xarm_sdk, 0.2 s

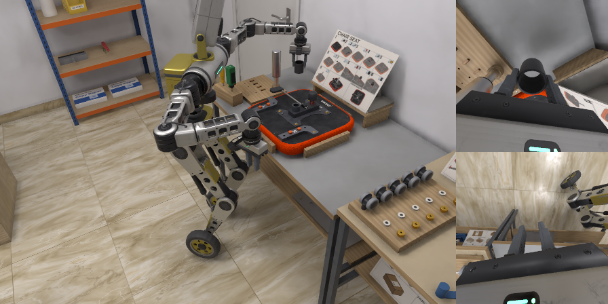R 354 -382 208, 1 1 -100, -87 49 0, 26. L 386 587 163, 0 1 -100, 100 -5 0, 53. Base. Camera 636 -1413 1127, -27 74 -62, 95 29 -7
right.set_servo_cartesian([354.1, -382.2, 207.9, -179.9, 0.9, -119.5])
right.set_gripper_position(203)
left.set_servo_cartesian([385.6, 587.0, 163.4, -179.9, -0.5, 87.2])
left.set_gripper_position(409)
base.move(0.0, 0.0, 0.0)

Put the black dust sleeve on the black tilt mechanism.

right.set_servo_cartesian([354.1, -382.2, 207.9, -179.9, 1.0, -119.5])
left.set_servo_cartesian([401.8, 549.6, 188.7, -179.7, -0.3, 87.2])
left.set_gripper_position(331)
